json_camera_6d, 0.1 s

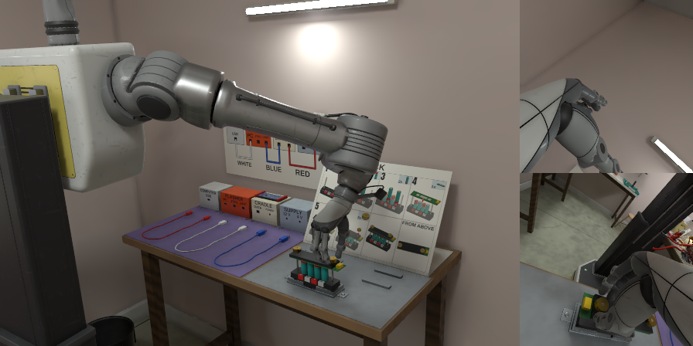R 187 214 1270, 6 96 27, -83 20 -53, 28, tips 15 29 134, 26 73 135, 7 72 135, -11 43 71. L -427 -362 1582, 91 -31 28, 41 56 -72, 104, tips 9 10 133, 25 -112 135, 7 -113 135, -11 -113 131. Base. Camera 662, -6 -96 -27
{"right": {"position": [0.187, 0.214, 1.270], "rotation": [0.560, 0.188, -0.807, -0.826, 0.197, -0.528], "gripper": 0.028, "thumb": [0.015, 0.029, 0.134], "index": [0.026, 0.073, 0.135], "middle": [0.007, 0.072, 0.135], "ring": [-0.011, 0.043, 0.071]}, "left": {"position": [-0.427, -0.362, 1.582], "rotation": [-0.067, -0.771, -0.633, 0.414, 0.556, -0.721], "gripper": 0.104, "thumb": [0.009, 0.010, 0.133], "index": [0.025, -0.112, 0.135], "middle": [0.007, -0.113, 0.135], "ring": [-0.011, -0.113, 0.131]}, "base": [0.000, 0.000, 0.000]}

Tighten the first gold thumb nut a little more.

{"right": {"position": [0.187, 0.214, 1.270], "rotation": [0.560, 0.188, -0.807, -0.826, 0.197, -0.528], "gripper": 0.020, "thumb": [0.016, 0.034, 0.134], "index": [0.026, 0.068, 0.135], "middle": [0.007, 0.068, 0.135], "ring": [-0.011, 0.044, 0.070]}, "left": {"position": [-0.427, -0.362, 1.582], "rotation": [-0.067, -0.770, -0.634, 0.415, 0.556, -0.720], "gripper": 0.104, "thumb": [0.009, 0.010, 0.133], "index": [0.025, -0.112, 0.135], "middle": [0.007, -0.113, 0.135], "ring": [-0.011, -0.113, 0.131]}, "base": [0.000, 0.000, 0.000]}
